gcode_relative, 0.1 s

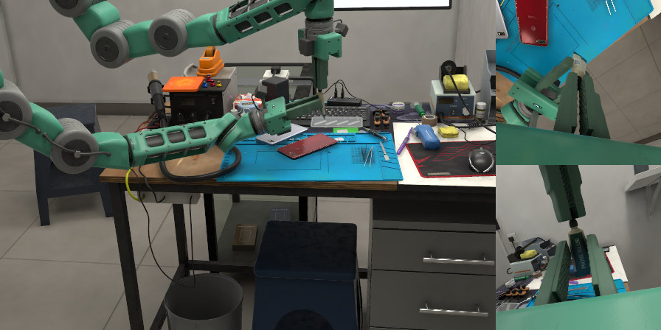R 620 194 184, 92 23 31, 25 -97 0, 23. L 616 193 209, 2 1 -100, 69 -72 0, 6. Base. Camera 859 -1281 707, -25 87 -42, 96 26 -5

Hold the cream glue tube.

T1 G91 G1 X0.0 Y0.0 Z0.0 A0.0 B0.0 C0.0 S21.0
T2 G91 G1 X-0.3 Y-0.3 Z0.0 A0.2 B0.2 C-12.1 S0.4
